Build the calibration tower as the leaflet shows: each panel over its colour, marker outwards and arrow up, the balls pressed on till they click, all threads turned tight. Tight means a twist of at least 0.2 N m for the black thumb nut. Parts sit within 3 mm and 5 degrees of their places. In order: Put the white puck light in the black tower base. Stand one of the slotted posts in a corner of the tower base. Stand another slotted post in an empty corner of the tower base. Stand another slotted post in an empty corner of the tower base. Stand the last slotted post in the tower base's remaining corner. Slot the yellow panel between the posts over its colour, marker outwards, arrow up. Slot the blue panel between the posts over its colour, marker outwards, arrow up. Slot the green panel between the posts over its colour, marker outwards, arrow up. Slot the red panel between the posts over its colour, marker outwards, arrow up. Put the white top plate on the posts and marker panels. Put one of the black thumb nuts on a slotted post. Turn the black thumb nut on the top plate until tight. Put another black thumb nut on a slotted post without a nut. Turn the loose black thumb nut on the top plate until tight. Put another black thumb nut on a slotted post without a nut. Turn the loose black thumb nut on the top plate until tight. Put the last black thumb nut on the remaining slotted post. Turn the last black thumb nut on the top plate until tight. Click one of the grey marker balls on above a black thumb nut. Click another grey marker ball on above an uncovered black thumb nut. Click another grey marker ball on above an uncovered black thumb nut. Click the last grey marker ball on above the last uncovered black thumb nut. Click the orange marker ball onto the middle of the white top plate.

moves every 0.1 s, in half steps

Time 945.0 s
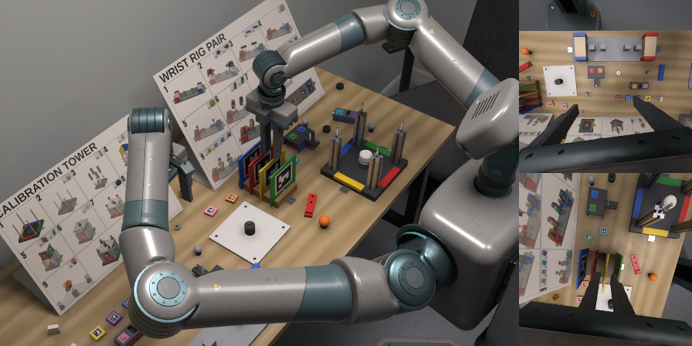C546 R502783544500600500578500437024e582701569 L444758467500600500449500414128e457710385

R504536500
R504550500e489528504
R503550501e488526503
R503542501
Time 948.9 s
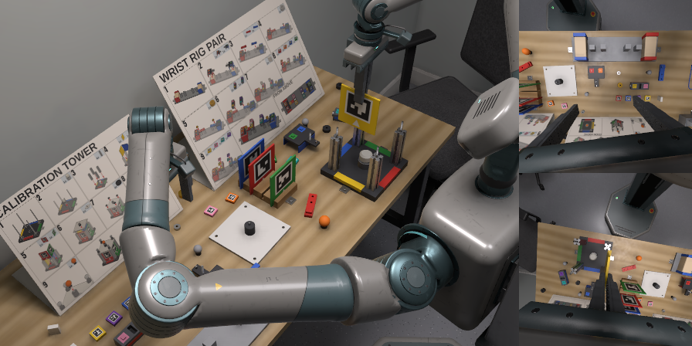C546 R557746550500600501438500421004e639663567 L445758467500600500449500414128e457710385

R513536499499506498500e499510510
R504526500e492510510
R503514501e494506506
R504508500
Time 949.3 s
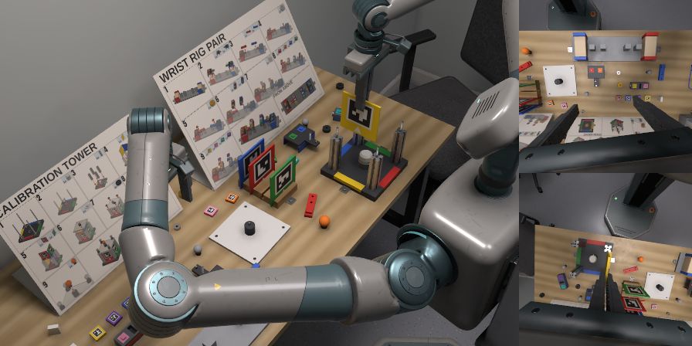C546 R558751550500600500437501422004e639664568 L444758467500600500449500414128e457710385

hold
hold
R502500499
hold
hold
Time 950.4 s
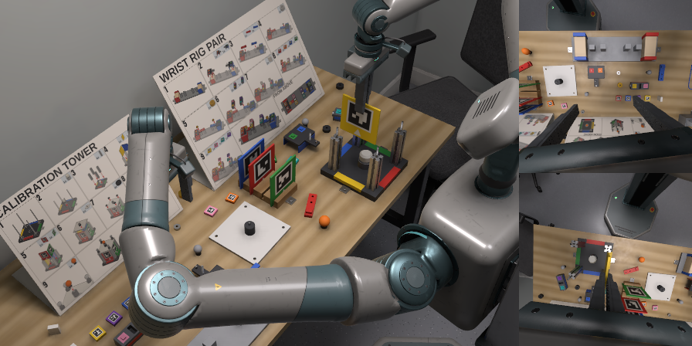C546 R558753550500600500437501422004e638665570 L444758467500600500449500414128e457710385

R503546501
R503532501
R503522498e488506503
R503516498
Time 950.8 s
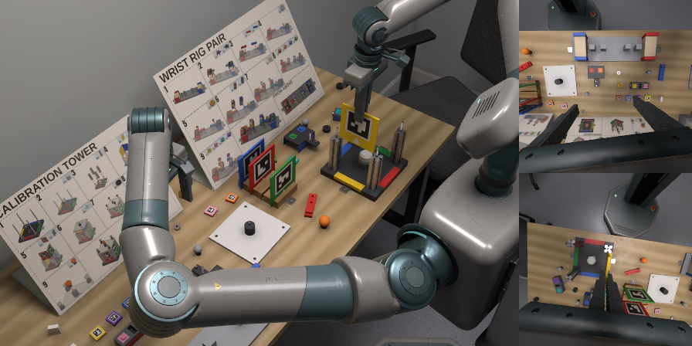C546 R558760550499600500437500422004e637668572 L444758467500600500449500414128e457710385

R502514499
R503514501
R503514501
hold
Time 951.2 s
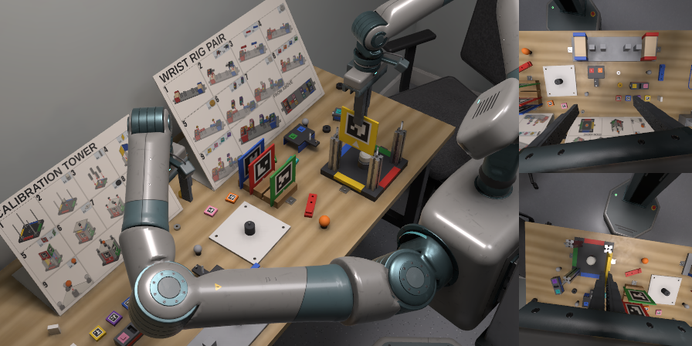C546 R558763550499600500437500422004e636668572 L444758467500600500449500414128e457710385

hold
hold
hold
R503522501
R503548501
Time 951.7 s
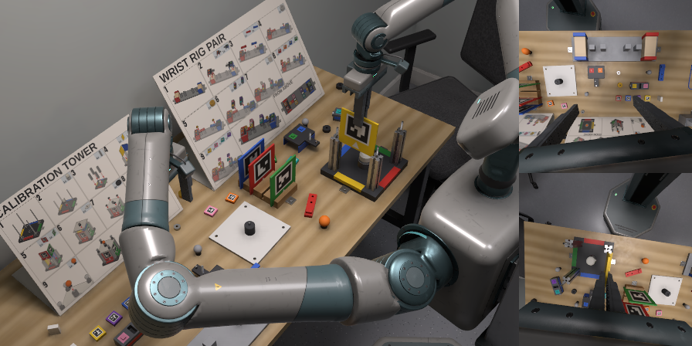C546 R558765550499600500437500422004e636669572 L444758467500600500449500414128e457710385

R503582501e470550536
R503602501e463562543
R503610501e460572547
R504604500e465580546
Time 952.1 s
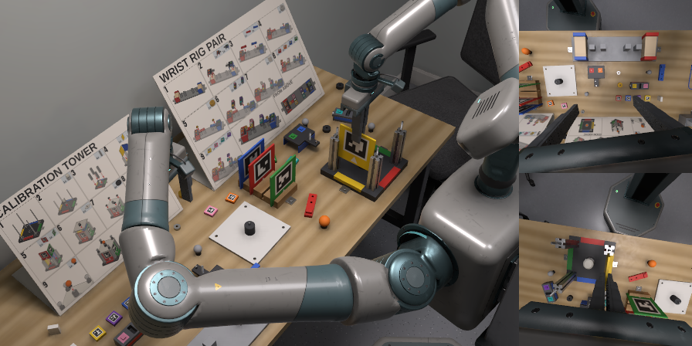C546 R558778551500600500437500422004e630677578 L444758467500600500449500414128e457710385

R503580498e473568537
R502552499
R502526499
hold
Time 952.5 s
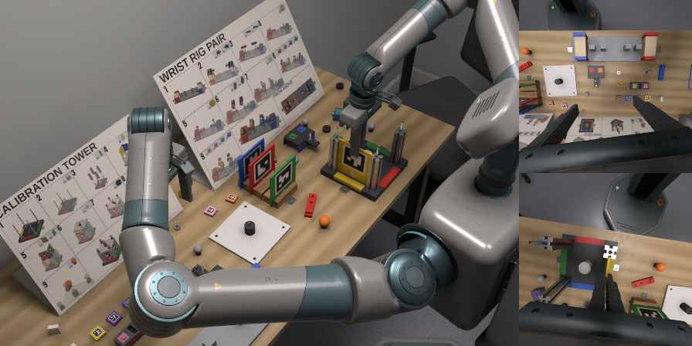C546 R558792551500600500437500422004e627686583 L444758467500600500449500414128e457710385

hold
hold
hold
R504500500500500500514
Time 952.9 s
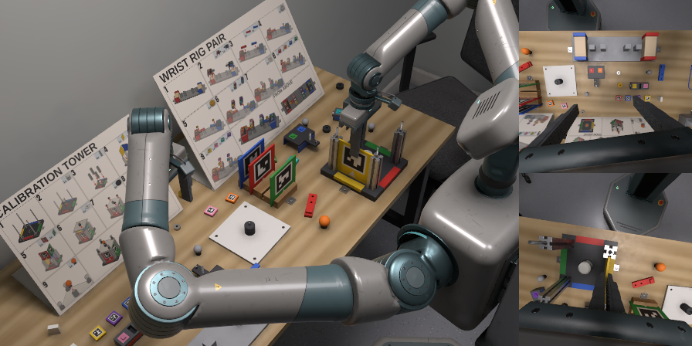C546 R558792551500600500437500422004e627686583 L444758467500600500449500414128e457710385

hold
hold
R502496499
hold
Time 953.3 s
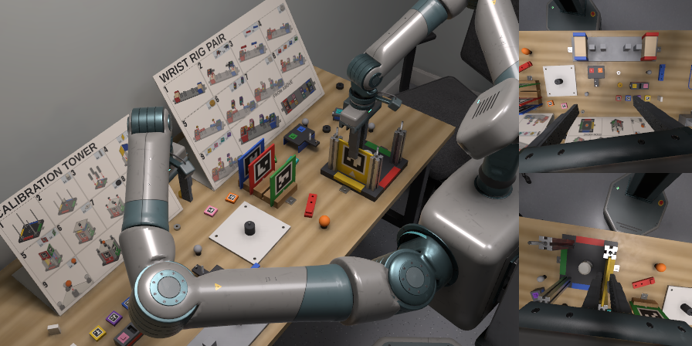C546 R558792550500600500437500422018e627686583 L444758467500600500449500414128e457710385

hold
hold
R502472499
R499446498500502500500
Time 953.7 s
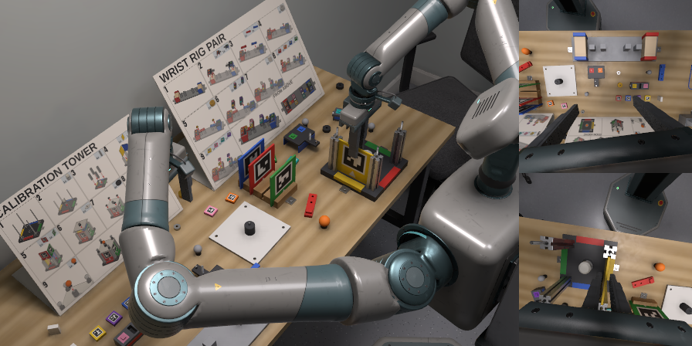C546 R558791550500600500437500422018e627685583 L444758467500600500449500414128e457710385

R487418494500520500500
R472406488500540500503e495446464
R444422480500556500500e459446454
R418448474500564500500e427456450
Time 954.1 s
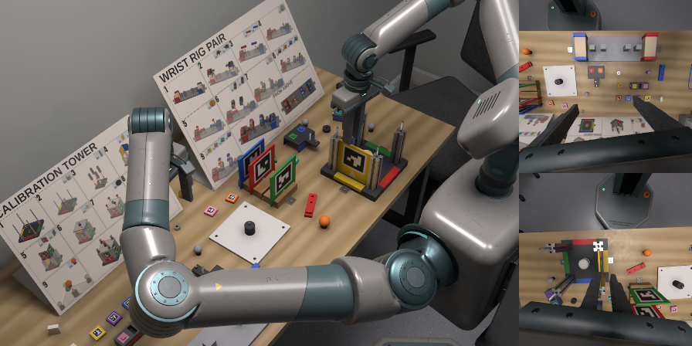C546 R552776548500600500421500439021e627677578 L445757467500600500449500414128e457710385

R397474479500568500500e402474451
R387488490500570500503e394488453
R384494501499570503500e398498456
R384498508499568503500e400506457
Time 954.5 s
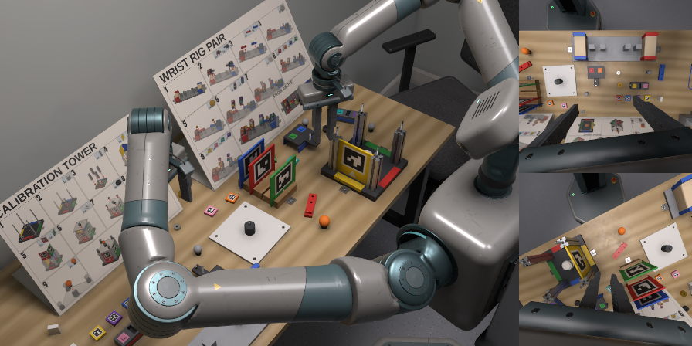C546 R532774547501600500403501475024e610674569 L444758467500600500449500414128e457710385

R384498515499568503500e402516460
R384498520501568502500e405538472
R386498523501568502500e407546476
R387500525501568502500e407550471
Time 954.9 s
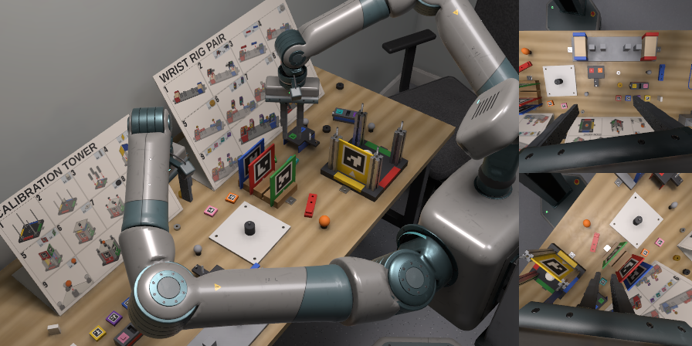C546 R512774550501600500401501515024e594678563 L444758467500600500449500414128e457710385

R387502525501568502500e408560473
R387506525501568502500e405566468
R395514522502566503500e409572468
R410524520502558503500e419576473
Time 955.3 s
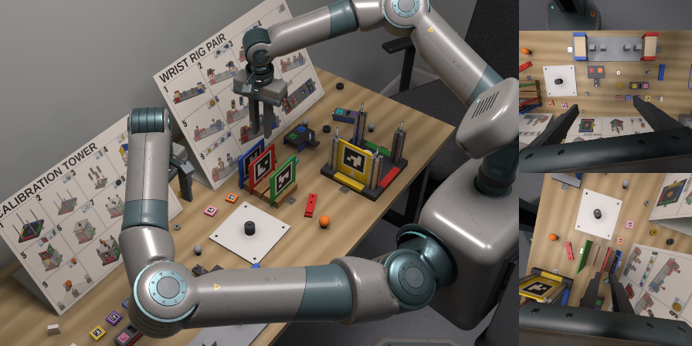C546 R493775554501600500415501552024e579688558 L444758467500600500449500414128e457710385

R443534513501540502500e444568487
R475538508
R493534504
R501524502
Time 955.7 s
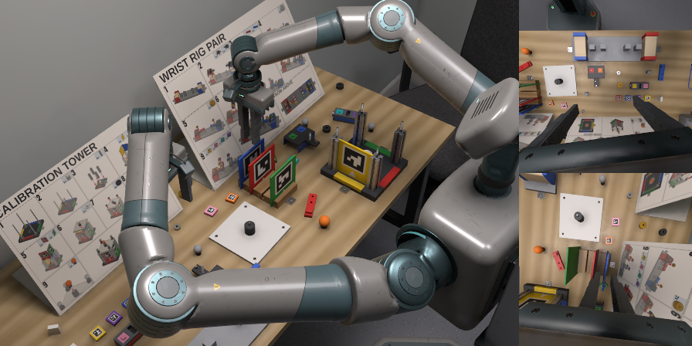C546 R488781555500600500422501563024e572696557 L444758467500600500449500414128e457710385

R503516501
R504510500501500502500
hold
hold
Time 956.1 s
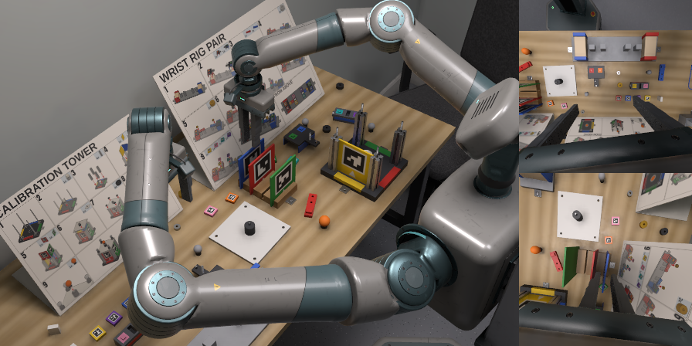C546 R488783555500600500422500563024e572697558 L444758467500600500449500414128e457710385

hold
R502498499
hold
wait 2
R504516500
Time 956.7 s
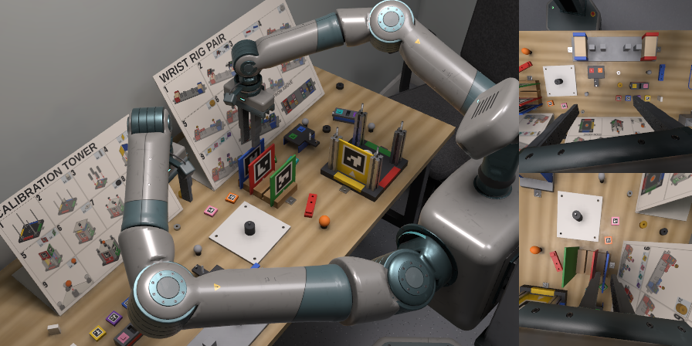C546 R488783555500600500422500563024e572697558 L444758467500600500449500414128e457710385

R504536500
R504550500
R503552501
R504542500
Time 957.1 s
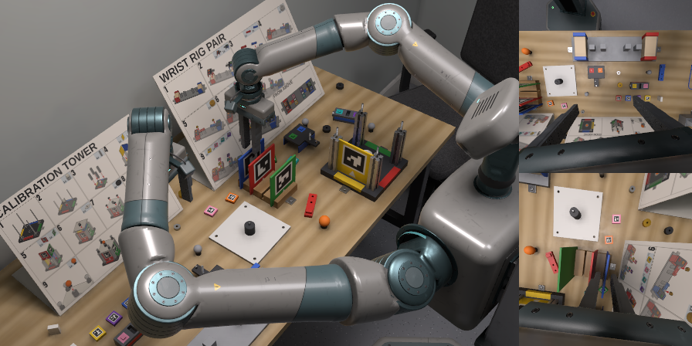C546 R488790555500600500422500563024e571701559 L444758467500600500449500414128e457710385

R504532500500500500500e486520496
R504518500
hold
R502502499
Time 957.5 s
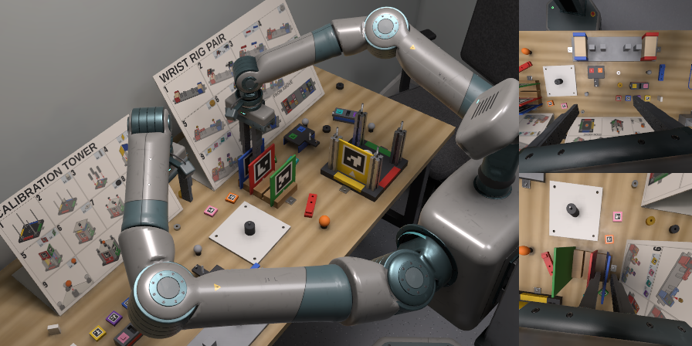C546 R488795555500600500422500563024e570703559 L444758467500600500449500414128e457710385

hold
hold
R503498501500500500476
hold
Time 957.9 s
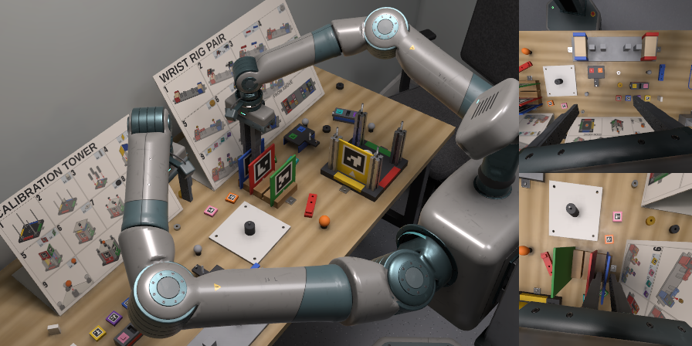C546 R488795555500600500422500563019e570703559 L444758467500600500449500414128e457710385

hold
R503498498
hold
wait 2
R503470501
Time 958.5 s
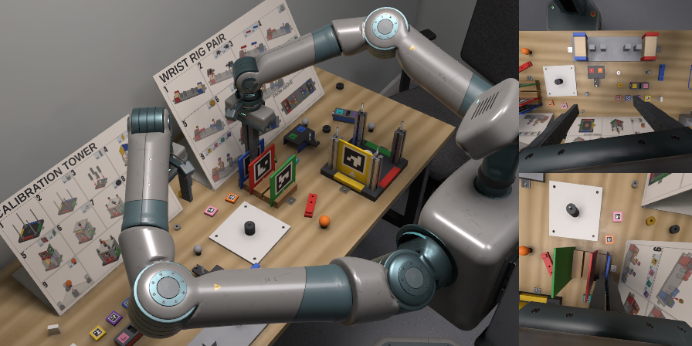C546 R488795555500600500422500563004e570703559 L444758467500600500449500414128e457710385

R503440501
R506402506500498500500
R509384511500494500500e511456487
R511388519500474500500
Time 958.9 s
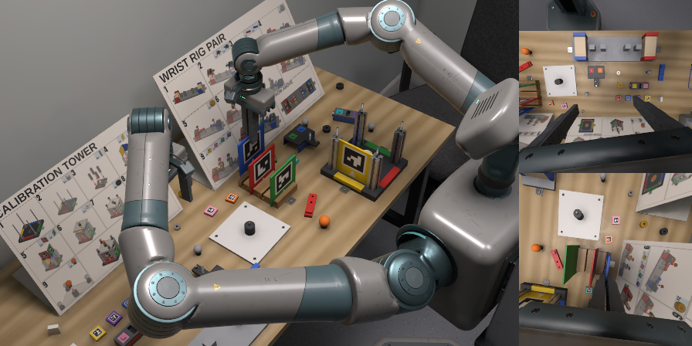C546 R488780556500600500421500561004e572697558 L444758467500600500449500414128e457710385

R511402523500452500500
R512418528500436500500
R514426531500430500500
R516432535500428500500e505496504
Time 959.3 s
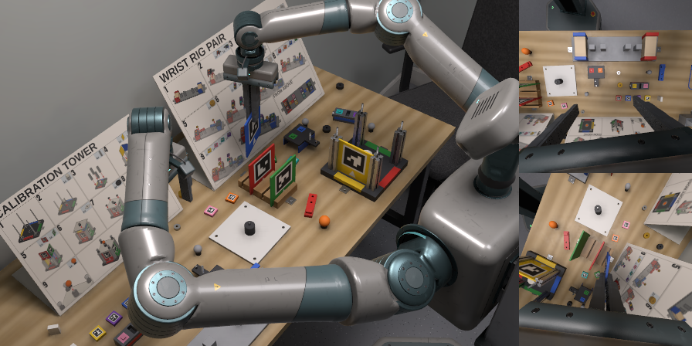C546 R490766561500600500404500529004e575693559 L444758467500600500449500414128e457710385

R517434537502428499500e504496502
R518436538502428499500e503496501
R519438540500428500500e504498502
R524440541500428500500
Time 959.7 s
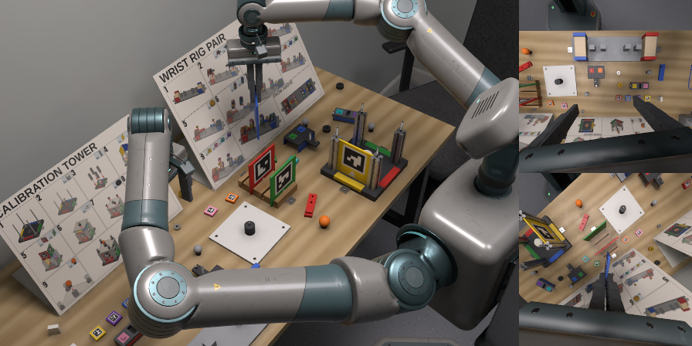C546 R492755568500600500401500487004e577692560 L444758467500600500449500414128e457710385

R532442539500426500500
R541444534500426500500
R550448531500426500500
R559456526500428500500e544484528
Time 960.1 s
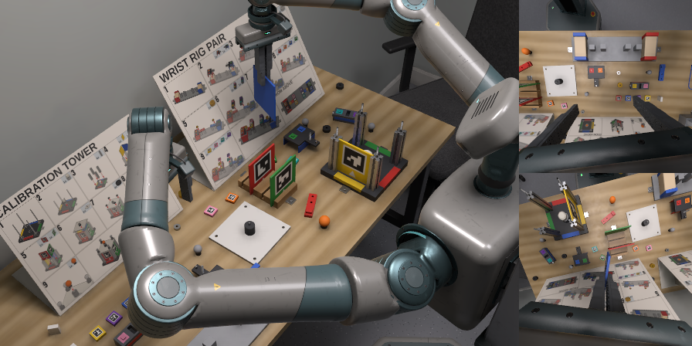C546 R498746573500600500416500446004e582690563 L444758467500600500449500414128e457710385

R565462520500428500500
R571470514502428499500
R575476509500428500500
R576482504500428500500
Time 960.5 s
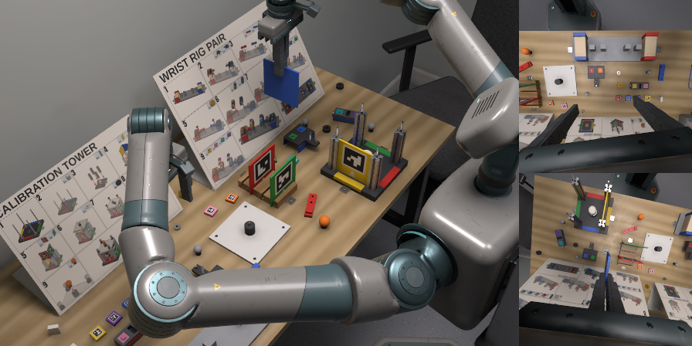C546 R508742576500600501441500419004e593687570 L444758467500600500449500414128e457710385

R577486501500428500500e566498538
R578492498499428498500e564500534
R579494496499426498500e564504534
R578498494499426498500e564510534
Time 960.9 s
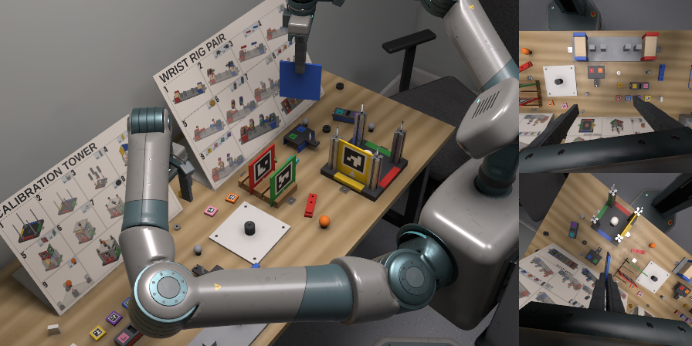C546 R522741576500600500485500401004e606686576 L444758467500600500449500414128e457710385

R579498493500428500500e564512534
R579500493500428500500e563516532
R579500493499428498500e562518531
R578502491499428498500e561520529
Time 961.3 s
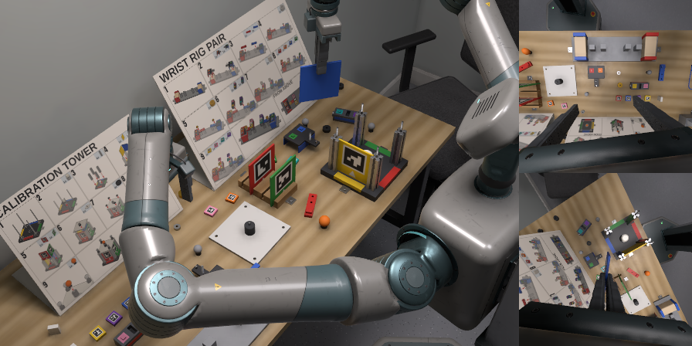C546 R535741575499600501528501404004e618688582 L444758467500600500449500414128e457710385

R578504491499428498500e560522527
R578506491500428500500e560524527
R577508492499430498500e559526526
R577514492499436498500e560528523
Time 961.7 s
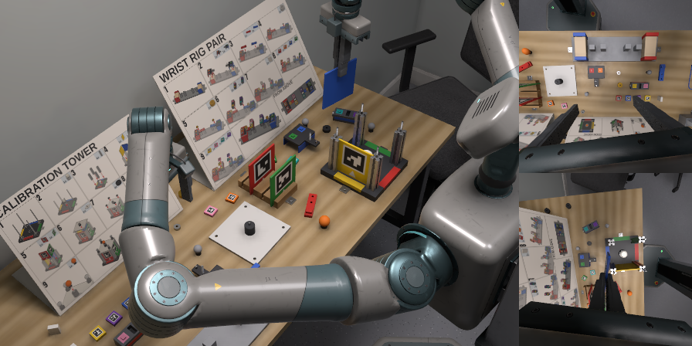C546 R548742573500600500564501424004e629691587 L444758467500600500449500414128e457710385

R572524492499448498500
R552534493500466500500
R528538497
R511534498
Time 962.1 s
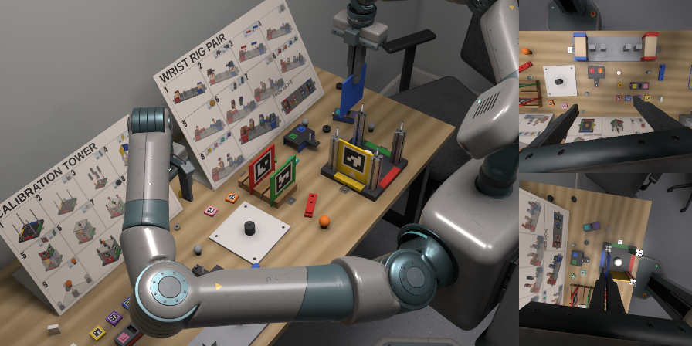C546 R556748572500600500578501437004e637696590 L445758467500600500449500414128e457710385

R503526498
R502516499
R502508499
hold
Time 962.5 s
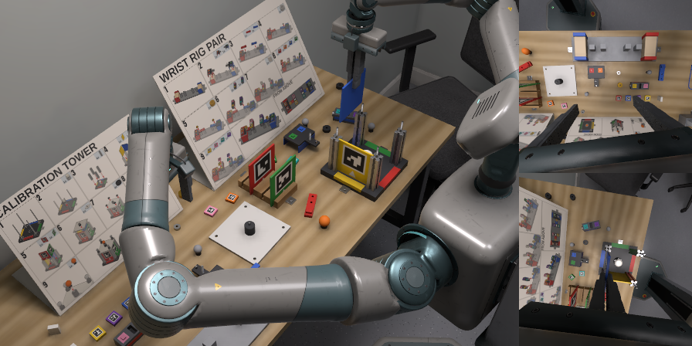C546 R555751572500600500578500438004e638698591 L444758467500600500449500414128e457710385

hold
hold
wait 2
R504520500
R504542500498502501500
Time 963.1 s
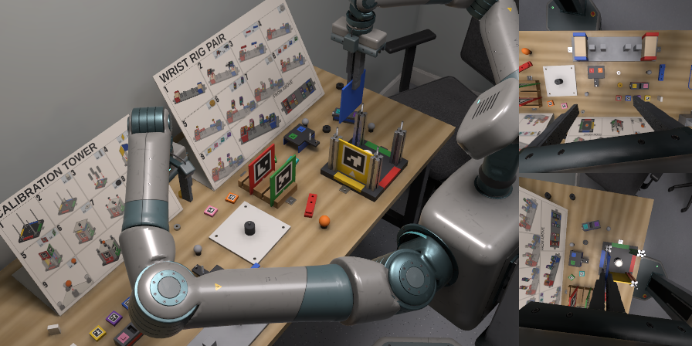C546 R555752572500600500578500437004e638699591 L444758467500600500449500414128e457710385

R504552500
R503546501e500520507
R502532499
R503520498
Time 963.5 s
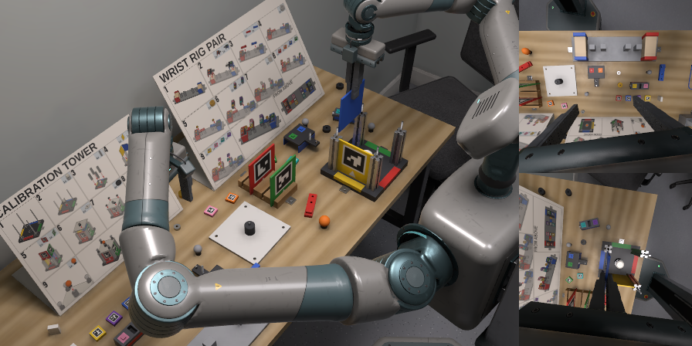C546 R555760573499600499577500437004e638702592 L444758467500600500449500414128e457710385

R503514498
R502514499
R502514499
R502514499
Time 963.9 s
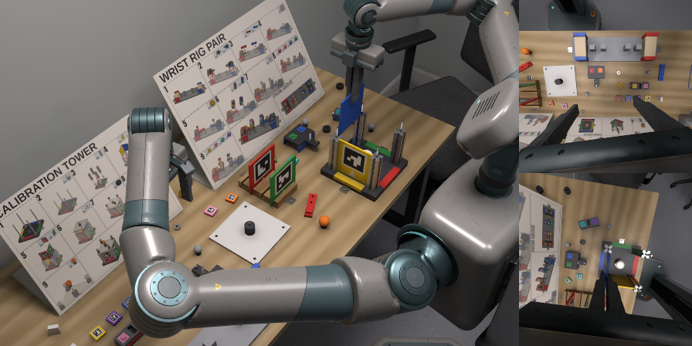C546 R555763572499600499577500437004e638704593 L444758467500600500449500414128e457710385

hold
hold
hold
hold
R503524501
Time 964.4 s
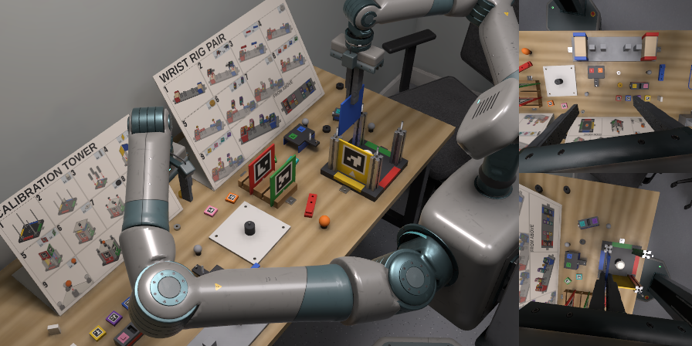C546 R555764572499600500577500437004e638704593 L444758467500600500449500414128e457710385

R503550501
R502582499
R502600499e494546513
R503608498
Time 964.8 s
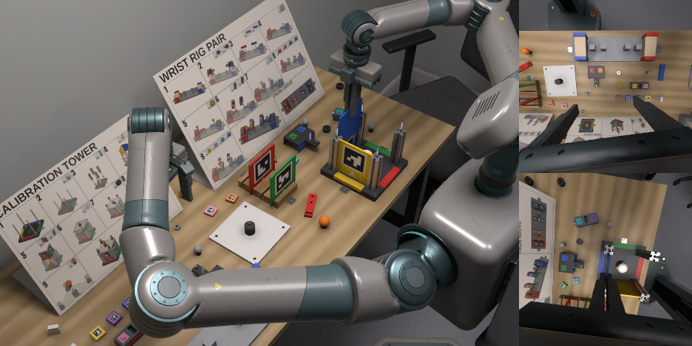C546 R555776572500600500577500437004e638710595 L444758467500600500449500414128e457710385

R503604498
R502580499
R502552499
R502526499
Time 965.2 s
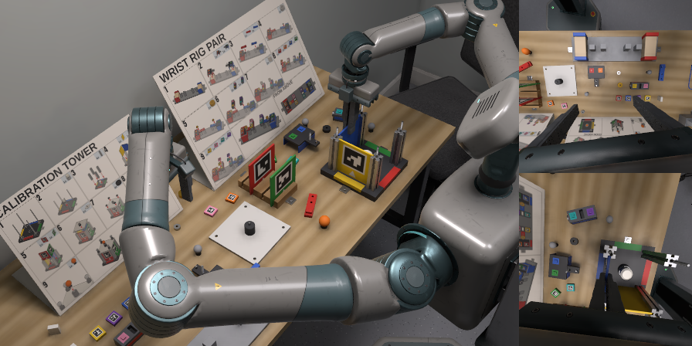C546 R555791572500600499577500437004e637718596 L444758467500600500449500414128e457710385

hold
hold
hold
hold
R503502501498500501514
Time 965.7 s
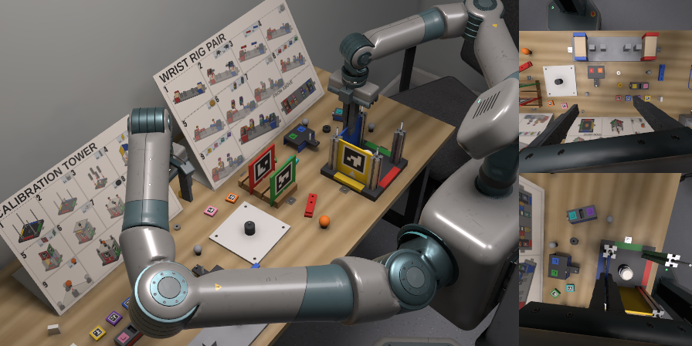C546 R555792572500600500577500437004e637718596 L444758467500600500449500414128e457710385

R503500501
hold
hold
R502496499500500500500
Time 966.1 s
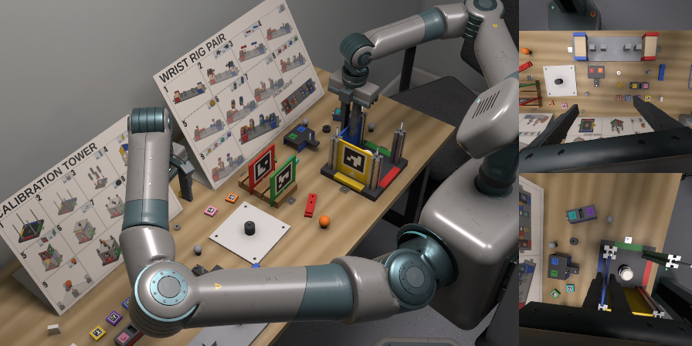C546 R555792573499600499577500437018e637718597 L444758467500600500449500414128e457710385

hold
R502498499
hold
hold
R501472497
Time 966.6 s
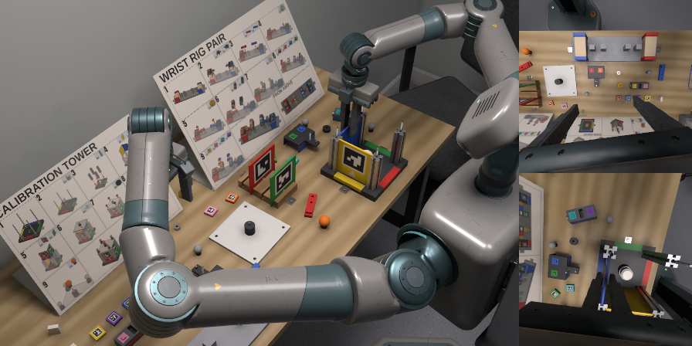C546 R555792572500600499577500437018e637718597 L444758467500600500449500414128e457710385

R498446497
R488414488
R478396478500500500503e471442482
R459392466e449436477
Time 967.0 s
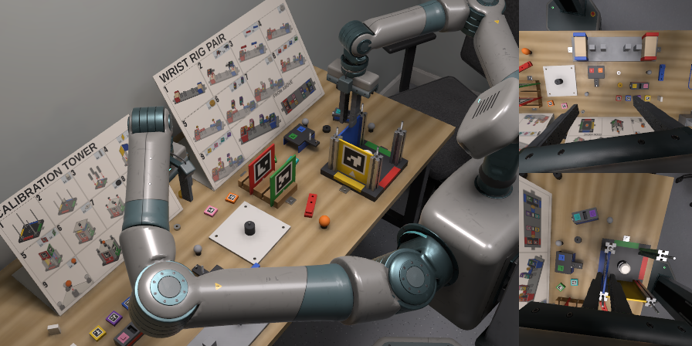C546 R553780571499600499577500437020e636712595 L445758467500600500449500414128e457710385

R441398456500500500504e430436472
R427414443e411444467
R415428434
R406450427
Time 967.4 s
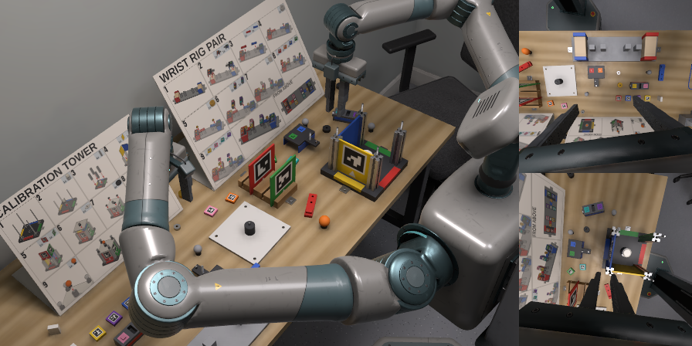C546 R544766564500600499577500437024e623702590 L444758467500600500449500414128e457710385

R403472425
R402502423500500500500e384492452
R404526424e387504453
R406548427e392518454
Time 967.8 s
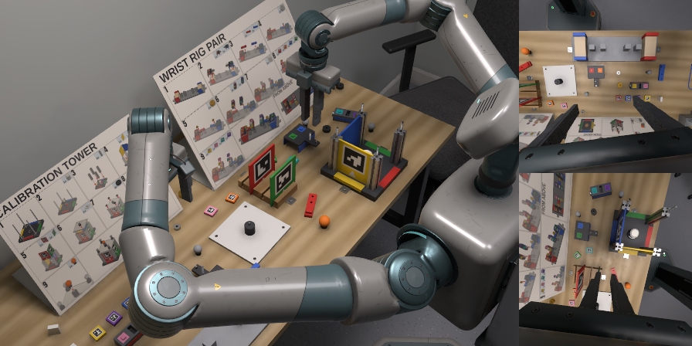C546 R525763550501600500577499437024e603699582 L444758467500600500449500414128e457710385

R412560433e399530458
R426568441
R443570455
R465564472
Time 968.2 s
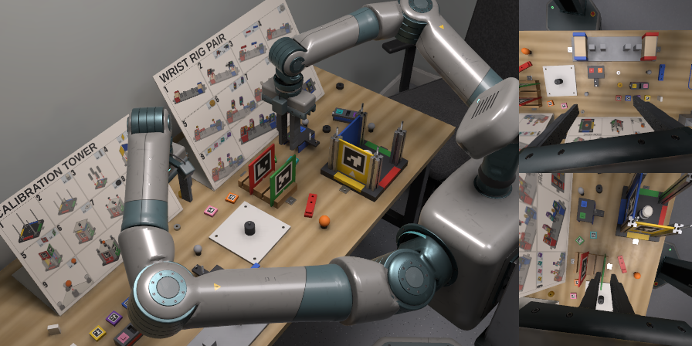C546 R512773540501600500577499437024e588704576 L444758467500600500449500414128e457709385

R486554488
R498538497
R502526499
R502516499
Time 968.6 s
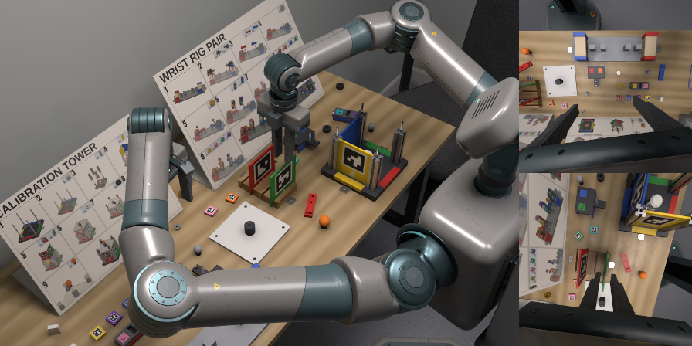C546 R509781538500600500577500437024e585709575 L444758467500600500449500414128e457709385

hold
R503504498
hold
hold
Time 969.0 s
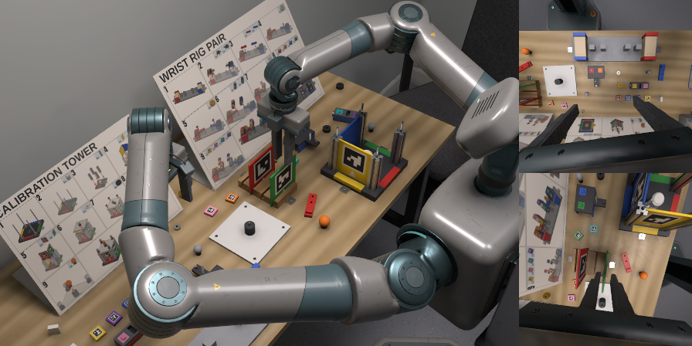C546 R509783538500600500577500437024e585710576 L444758467500600500449500414128e457709385

R503500501
hold
hold
hold
R503514501
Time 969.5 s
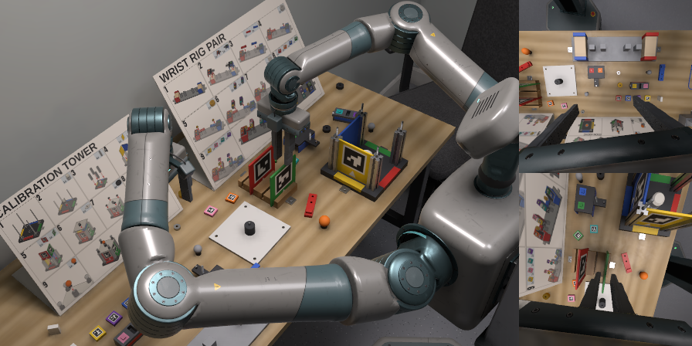C546 R509784538500600500577500437024e585710576 L444758467500600500449500414128e457709385

R501532502e493516500
R501546502502500499500
R500548500
R502542499
